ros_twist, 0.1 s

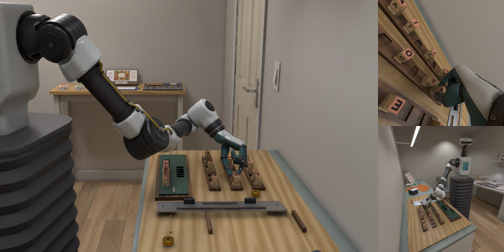R 353 -588 51, -39 -9 -91, 23 -97 0, 5, tips 15 32 124, 16 60 126, 6 43 72, -10 40 64, -21 39 57. Base. Camera -928 -672 546, 95 18 -26, 18 -98 1

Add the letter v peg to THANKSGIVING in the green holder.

twist: {linear: {x: 0.000, y: 0.000, z: 0.049}, angular: {x: 0.00, y: 0.00, z: 0.00}}
gripper: {position: 0.000}
thumb: {thumb_x: 0.000, thumb_y: 0.000, thumb_z: 0.000}
index: {index_x: 0.000, index_y: 0.000, index_z: 0.000}
middle: {middle_x: 0.000, middle_y: 0.000, middle_z: -0.009}
ring: {ring_x: 0.000, ring_y: 0.000, ring_z: 0.000}
little: {little_x: 0.000, little_y: 0.000, little_z: 0.000}
cmd_vel: {linear: {x: 0.000, y: 0.000}, angular: {z: 0.00}}
